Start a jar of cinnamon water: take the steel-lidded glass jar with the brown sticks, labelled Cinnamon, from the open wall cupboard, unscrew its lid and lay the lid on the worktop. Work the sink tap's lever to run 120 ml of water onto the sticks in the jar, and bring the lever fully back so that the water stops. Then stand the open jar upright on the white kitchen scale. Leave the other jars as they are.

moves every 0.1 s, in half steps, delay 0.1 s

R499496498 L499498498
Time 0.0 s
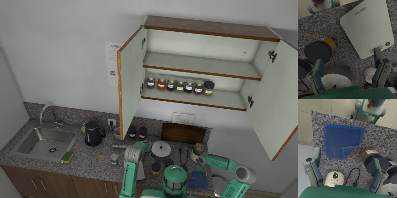C537 R627862480500600500401500514116e668764419 L517862505500600500401500514116e492755442

B500496500
B499485501
R501498497 L501496497 B497469503
B496455505
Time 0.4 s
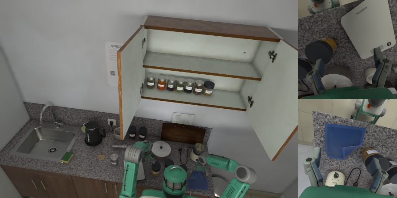C537 R630861479501600500401501514116e674764418 L519862504501600499401501514116e498755441

B495445506
B495440506
B495441505
B496446505
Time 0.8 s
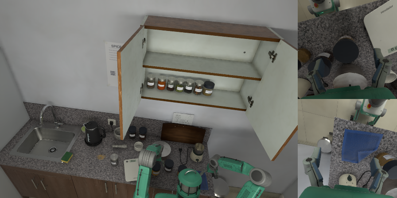C537 R656862474499600500401499512116e699765414 L545861497499600500401499512116e522755434

B496456505
B497468503
B498482501
hold
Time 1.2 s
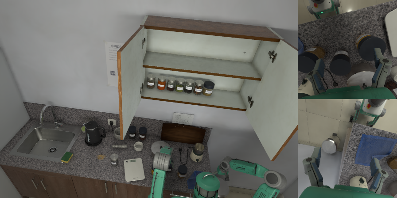C537 R670862472499600500401499511116e711764413 L559861494499600500401499511116e534755431

hold
hold
hold
hold
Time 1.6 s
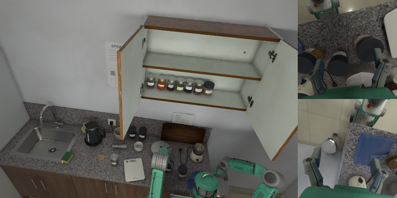C537 R667861472500600500401500511116e711764413 L556862494501600500401501511116e533755431

hold
hold
hold
hold
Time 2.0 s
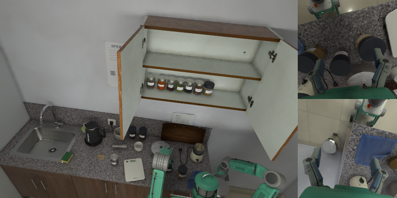C537 R669862472500600500401500511116e712764413 L558862494500600500401500511116e535755431

hold
R496494498 L496496498 B500500500
R497486499e500492504 L498486497e501492506
R499474498e500478504 L499474498e501478506
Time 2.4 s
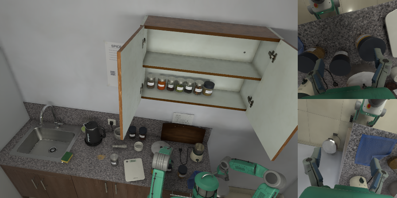C537 R669861472500600500401500511116e712764412 L558861494500600500401500511116e535754430

R499462498e500466504 L499460498e501466506
R498450497e499460503 L499452498e500460504
R499440498e499456498 L499442498e500456500
R499446498e500458500 L499446498e501458502
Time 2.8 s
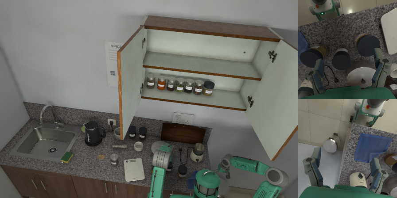C537 R669851472500600500401500511116e713755412 L558851494500600500401500511116e535745430

R499454498e500460504 L498454497e500460504
R499458498e499460505 L498458497e501462506
R497456499e499460505 L497458499e501462506
R498454497e499460505 L497456499e501462506
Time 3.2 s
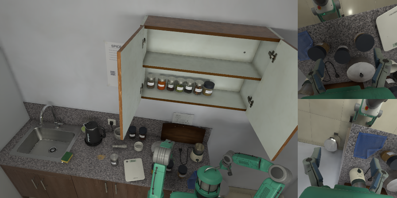C537 R669842472500600500401500511116e713746412 L558842494500600500401500511116e535736429

R498456497e500460504 L498456497e501460506
R499456498e499460505 L498456497e501460506
R499456498e499460505 L499456498e501460506
R499456498e499460505 L499456498e501462506
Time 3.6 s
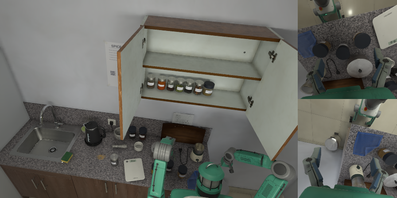C537 R669833472500600500401500511116e713737412 L558833494500600500401500511116e535727430

R498456497e499460505 L499456498e501462506
R496456498e499460505 L498456497e501462506
R496460498e500462507 L496462498e501462509
R496468500e500466512 L496472498e504468514
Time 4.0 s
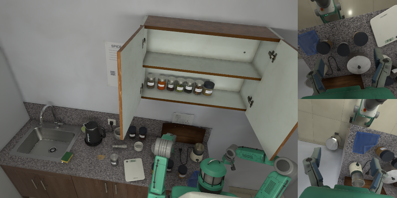C537 R669825472500600500401499511116e712729412 L558825494500600500401500511116e535719430

R496498498 L496496498e500504504
L497482499
hold
hold
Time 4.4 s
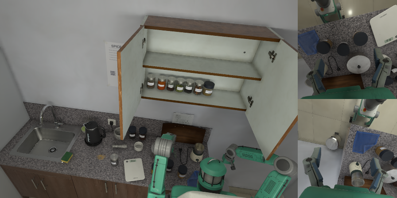C537 R669825472500600500401500511116e712729412 L558825494500600500401500511116e535719430

hold
L500498500
L508496502502498496500
L527492507506494490500
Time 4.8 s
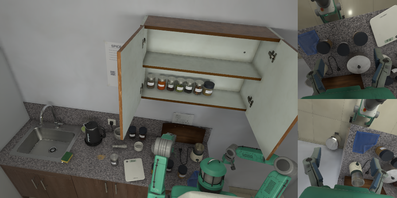C537 R669825472500600500401500511116e712729412 L559825494501600500401501511116e535720430

L553486515511488479500
L582478524515482470500e485504509
L606464530518474459500e477504512
L626444532518466448500e471504510
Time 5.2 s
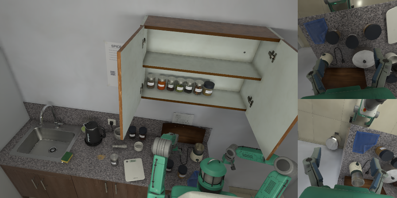C537 R669825472500600500401500511116e713729412 L575821499520597512402520499116e532720430

L641418535516460437500e467504510
L650390534513454425500e460506512
L647358532508448416500e456508512
L633328528499444408500
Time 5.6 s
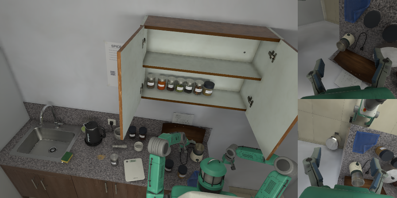C537 R669825472500600500401500511116e713729412 L607799507557575534430566473116e526720431

L611302523492444400500
L578288519487446396500
L541288515485450400500
L505300513486454406500e452516517
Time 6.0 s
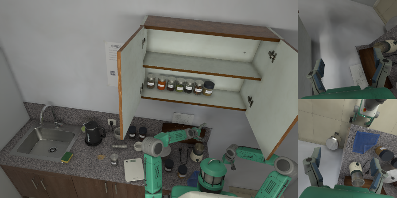C537 R669825472500600500401500511116e713729412 L625757512577528557503588452116e516721432

L477320509488456417500e457516514
L455340506489458423500e459518517
L435362504486458429500e461518516
L421382500484460433500e464518514
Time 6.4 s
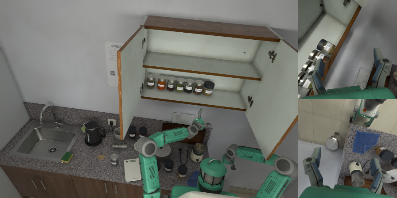C537 R669825472500600500401500511116e713729412 L617724514561495579563563455116e508723432

L415402494483464440500e469516511
L414420488482466446500e472514507
L416438487483470452500e476512507
L424454485483474459500e480510505
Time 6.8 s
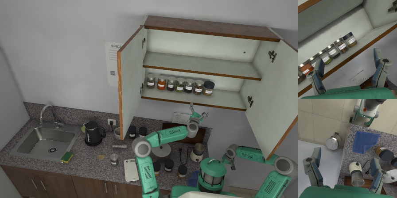C537 R669825472500600500401500511116e713729412 L600707512536487593591526469116e501726433

L433466484485478467500e483508503
L442474485488482472500e488506503
L455482487491486480500e492506502
L471488490492490486500e497504502
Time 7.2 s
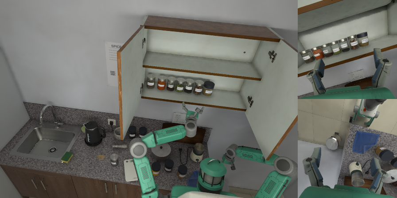C537 R669825472500600500401500511116e713729412 L588701509520490597598504480116e498728433

L484494493496494493500e500502504
hold
hold
hold
hold
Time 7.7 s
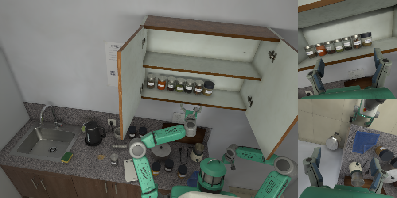C537 R669825472500600500401500511116e712729412 L586701509518492598598500482116e498728433

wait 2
L499494494
L498494492
hold
L498496497
hold
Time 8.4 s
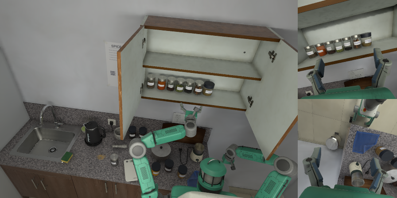C537 R669825472500600500401500511116e712729412 L586701508518491598598500482116e498727433

hold
R512514493501500509495 L506502529497498499490
R526530489502500515490 L511506561497496499481
R538538489501500518500 L518510578496496500500
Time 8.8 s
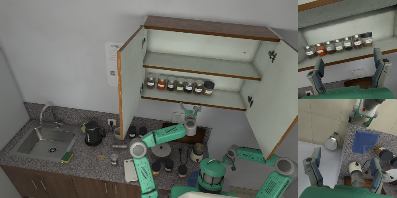C537 R671829471494600500401494511116e718732411 L586701515516493598599500484116e501728436

R539536491502500520484 L520508577497498502471
R535536489502500520500 L515506572497496502500
R534534487504500519496 L511506570496496500468
R532534488503500517500 L511506570497496499500
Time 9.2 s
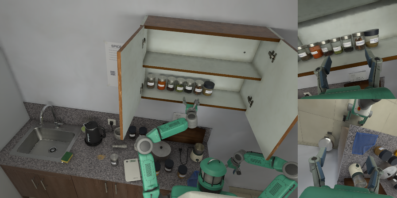C537 R679837469480598502403480511096e731740407 L590704532514497599599500486078e509730443

R532536488503500517495e561556482 L511506573497496499490
R531536489501500518500 L512508574496498500500
R529532490501500518500 L510508568496498500500
R518518492502500511500 L503504540
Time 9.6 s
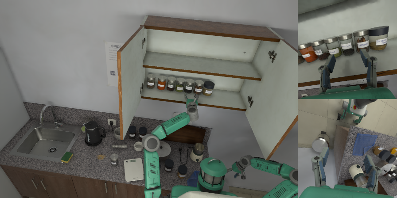C537 R687845467467594503406467510091e743752402 L593706548511500599599500489068e520734450

L497498511
L490494494
hold
hold
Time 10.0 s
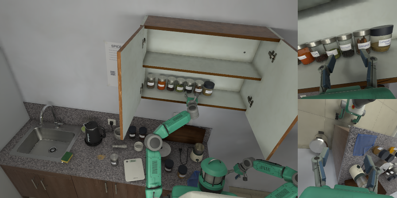C537 R687846467466594504407466510091e745753402 L593706550511500599599500489068e520734451

hold
R499496498
L499498498
R498494497
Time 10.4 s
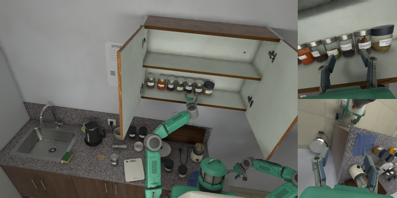C537 R687846467466594504407466510091e745753401 L593706550511500599599500489068e521734451

hold
hold
hold
B501496500
B506484500
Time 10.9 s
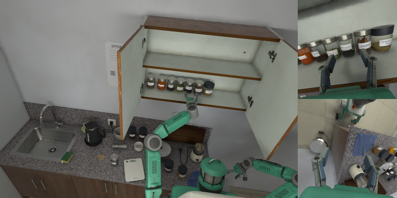C537 R687845467466594504407466510091e745753401 L593706550511500599599500489068e521734451

B511470500
L516498500 B514462500
B513464500
B509475500
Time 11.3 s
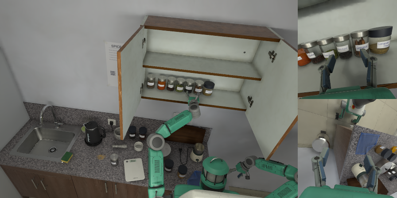C537 R699845470467594503406466510091e760754404 L604706554511500599599499489068e537734454

hold
hold
hold
hold
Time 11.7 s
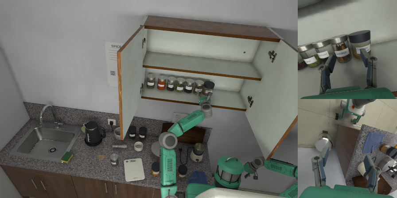C537 R707846470465594504407465510091e761752406 L614705553511500599599501489068e536734455

L489502502500500500500
hold
L530496492
hold
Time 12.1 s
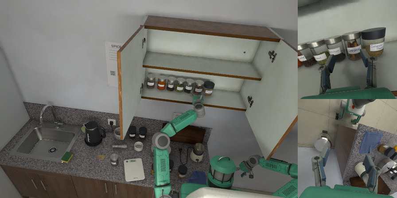C537 R702845471467594503406466510091e761753405 L608706555511500599599500489068e538734455

hold
hold
L508498530
L522500557
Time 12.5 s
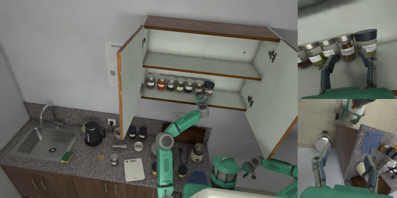C537 R705846471466594504407465510091e762753405 L612706554511500599599500489068e541735456

L525502557
L514498543
L506496529
L502496522
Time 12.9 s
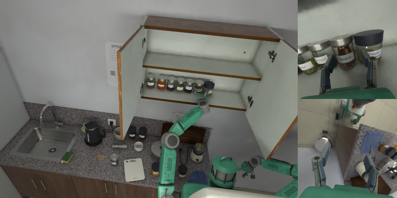C537 R704846471466594503407466510091e762753405 L616706567511500599599500489068e552739460

R498496497 L498496513
hold
hold
L495498496500500500479
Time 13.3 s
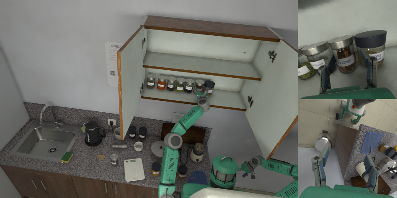C537 R704846471466594504407466510091e762753405 L617706569511500599599500489068e555740461

hold
hold
hold
hold
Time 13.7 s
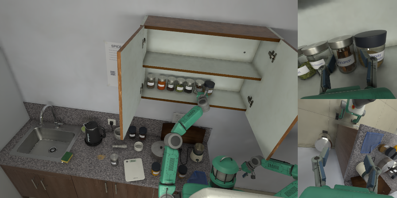C537 R704846471466594504407466510091e762753405 L617706569511500599599500489057e555740461

hold
L497494495
L497484495
L496474493
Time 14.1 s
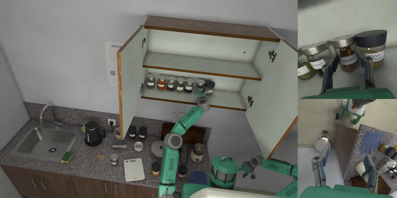C537 R704846471466594504407466510091e762753405 L617706569511500599599500489047e555740461

L496480493
L495490496
hold
hold
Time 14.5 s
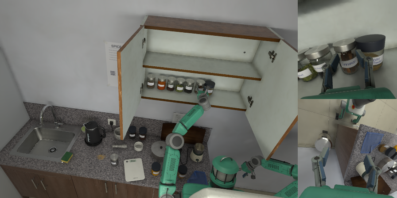C537 R705846471466594504407466510091e762753405 L617703569511500599599500489047e557740460

hold
hold
L496496493
hold
L494496494
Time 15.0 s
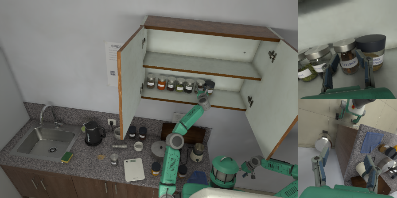C537 R704846471466594504407466510091e762753405 L617703569511500599599500489047e557740460

hold
hold
hold
L495498496502500499521
hold
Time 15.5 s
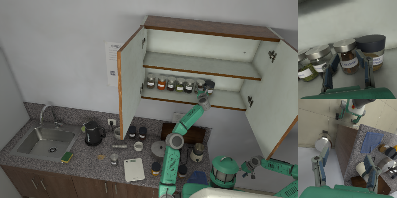C537 R704846471466594504407466510091e762753405 L617702569511500599599500489047e557740460

hold
hold
hold
hold
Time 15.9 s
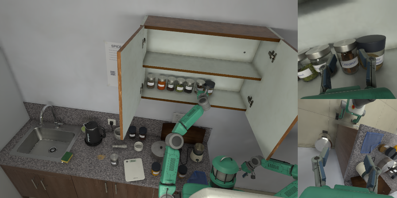C537 R704846471466594504407466510091e762753405 L617702569511500599599500489068e556740460

L493502497500504500500
L486510499500514500500
L479514501500522500500
L476512503500524500500
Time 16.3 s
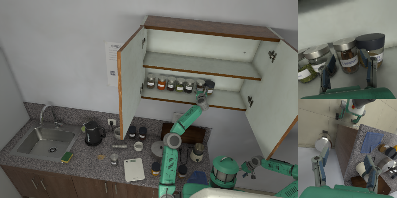C537 R705846471466594504407466510091e762753405 L615705569519500598598500481068e549740461

L485508509499518498500
L498504520500510500500
L508502521
L504500511500500500500
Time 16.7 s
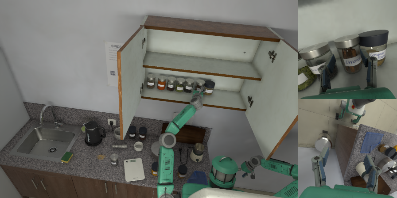C537 R704845471466594504407466510091e762753405 L614706573528500596596500472068e548743464

hold
hold
L491496493500500500479
hold
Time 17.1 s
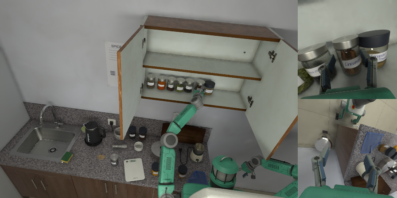C537 R705845471466594504407466510091e762753405 L614706574528500596596500472068e548743464

hold
hold
hold
hold
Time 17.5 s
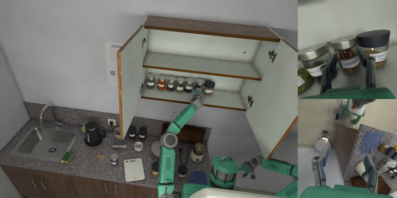C537 R704846471466594504407466510091e762753405 L614706574528500596596500472059e548743464

hold
hold
L497490495
L497478495
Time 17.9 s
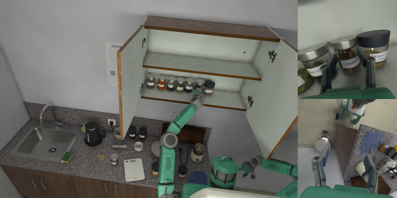C537 R704846471466594504407466510091e762753405 L614706574528500596596500472058e549743464

L496474493
L498482492
hold
hold
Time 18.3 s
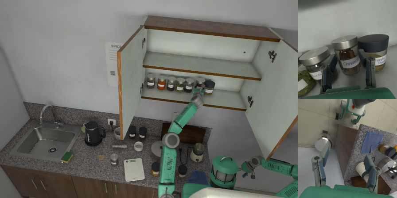C537 R704846471466594504407466510091e762753405 L614702573528500596596500472058e551743463

hold
R498496497498504504500 L493496476
R498496497496508509500 L490496452
R496496498496510509500 L486494425
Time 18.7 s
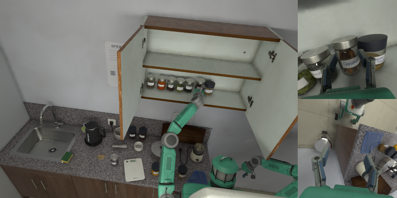C537 R705846471463593503408463514091e763755405 L614702570528500596596500472058e546741462

R495496496496510509500 L486496410
R495496496496510509500 L486496406
R498498497496510509500 L485496409
R497498499494510510500 L488496409
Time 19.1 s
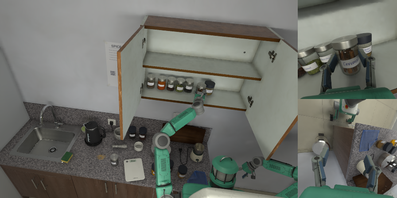C537 R704846471456590503413456523091e765757403 L611702548528500596596500472058e531735454

R497496499494510510500 L488496409
R497496499496512509500 L488494409
R498496497496512509500 L487494408
R498496497496510509500 L487494408
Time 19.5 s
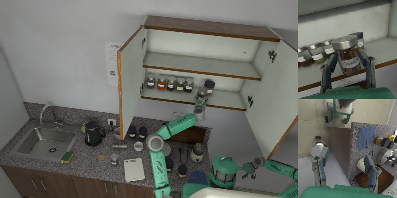C537 R704846471451587504418452530091e767760402 L610702532528500596596500472058e521731446

R496496498496510509500 L488498409
R496498498494510510500 L490508413
R496496498494510510500 L493524418
R497496499496510509500 L501550434500502500500e476506495
